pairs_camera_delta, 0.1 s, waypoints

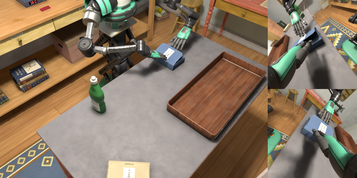R 116 -167 1470, 1 66 75, 79 -46 40, 30, tips 56 104 74, 27 144 97, 4 154 101, -18 145 97, -40 122 85. L 326 -317 1603, 0 67 74, 64 -57 52, 29, tips 55 -104 75, 27 -143 97, 4 -151 103, -17 -145 97, -40 -123 85. Base. Camera 1967, 0 -67 -74

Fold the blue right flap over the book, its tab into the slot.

R: position x=+0 y=+2 z=+1 rotation rx=-0.2 ry=-0.4 rz=+0.3 grip=-2 thumb thumb_x=+0 thumb_y=-1 thumb_z=+0 index index_x=+0 index_y=+0 index_z=+0 middle middle_x=+0 middle_y=-4 middle_z=+5 ring ring_x=+0 ring_y=+0 ring_z=+0 little little_x=+0 little_y=+0 little_z=+0 | L: position x=+19 y=-18 z=+8 grip=+1 thumb thumb_x=+1 thumb_y=+0 thumb_z=+0 index index_x=+0 index_y=+0 index_z=+0 middle middle_x=+0 middle_y=-2 middle_z=-1 ring ring_x=-1 ring_y=+0 ring_z=+0 little little_x=+0 little_y=+0 little_z=+0 | base forward=+0 left=+0 turn_left=+0.0
